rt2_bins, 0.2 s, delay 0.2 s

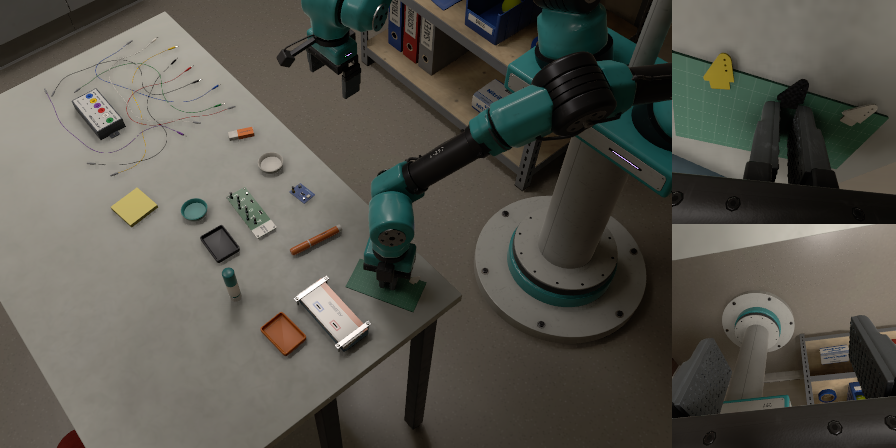R 626 -311 277, 0 0 -100, 0 -100 0, 94. L 754 1 16, 4 3 -100, -56 83 0, 11. Camera 1270 551 1280, -34 -47 -82, -77 64 -5

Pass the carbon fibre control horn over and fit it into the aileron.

0 137 145 121 137 115 147 139 129 129 138 115 137 138 255
